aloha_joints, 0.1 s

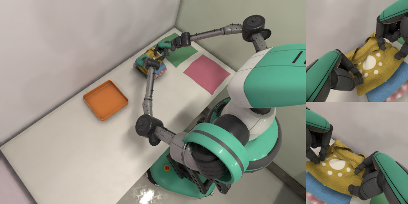R joints 99 51 -120 91 64 -23 57, 595 -203 105, 5 23 -97, 99 13 8, 17, tips 15 24 125, 15 69 126, 7 44 74, -10 40 66, -21 39 60. L joints 55 7 -59 72 26 -58 48, 593 -95 99, 1 -24 -97, -98 20 -6, 0, tips 15 -39 125, 16 -52 126, 7 -45 63, -10 -43 56, -22 -42 51. Torso joints 277. Base. Camera 129 458 992, 26 -39 -88, -71 -69 10
[0.961, 0.120, -1.032, 1.264, 0.452, -1.012, 0.844, 0.00, 0.015, -0.039, 0.125, 0.016, -0.052, 0.126, 0.007, -0.045, 0.063, -0.010, -0.043, 0.056, -0.022, -0.042, 0.051, 1.722, 0.897, -2.102, 1.585, 1.109, -0.395, 0.996, 0.18, 0.015, 0.024, 0.125, 0.015, 0.069, 0.126, 0.007, 0.044, 0.074, -0.010, 0.040, 0.066, -0.021, 0.039, 0.060, 0.277, 0.000, 0.000, 0.000]

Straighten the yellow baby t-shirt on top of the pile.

[0.961, 0.120, -1.032, 1.264, 0.452, -1.012, 0.843, 0.00, 0.019, -0.073, 0.109, 0.023, -0.019, 0.108, 0.007, -0.045, 0.063, -0.011, -0.043, 0.055, -0.021, -0.041, 0.052, 1.696, 0.893, -2.087, 1.589, 1.054, -0.400, 1.045, 0.18, 0.015, 0.024, 0.125, 0.015, 0.069, 0.126, 0.007, 0.044, 0.074, -0.010, 0.040, 0.066, -0.021, 0.039, 0.059, 0.277, 0.000, 0.000, 0.000]
